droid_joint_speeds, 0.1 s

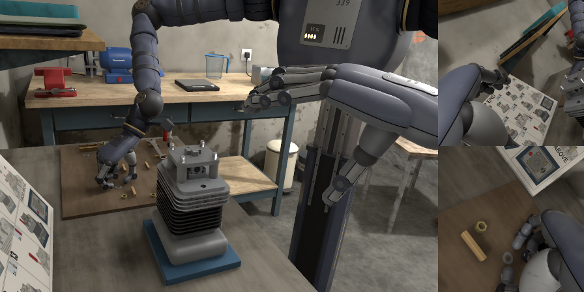R joints 71 61 -119 105 13 -41 96, 479 -313 870, 0 0 -100, 100 -5 0, 15, tips 17 26 107, 17 68 107, 6 43 75, -10 40 66, -21 39 59. L joints 51 35 -26 64 120 -87 -74, 594 196 1166, 3 -65 -76, -4 76 -65, 96, tips 15 12 123, 21 -106 124, 4 -107 125, -13 -107 121, -28 -103 103. Torso joints 837. Base. Camera 895 335 1286, -72 -58 -36, -65 76 7

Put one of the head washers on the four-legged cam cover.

[-0.03, -0.03, 0.01, -0.08, -0.01, 0.04, 0.01, 0.85, 0.000, 0.000, 0.000, 0.000, 0.000, 0.000, 0.000, 0.000, 0.000, 0.000, 0.000, 0.000, 0.000, 0.000, 0.000, 0.00, 0.00, 0.00, -0.01, 0.00, 0.00, 0.00, 0.00, 0.000, 0.000, 0.000, 0.000, 0.000, 0.000, 0.000, 0.000, 0.000, 0.000, 0.000, 0.000, 0.000, 0.000, 0.000, 0.000, 0.000, 0.000, 0.00]
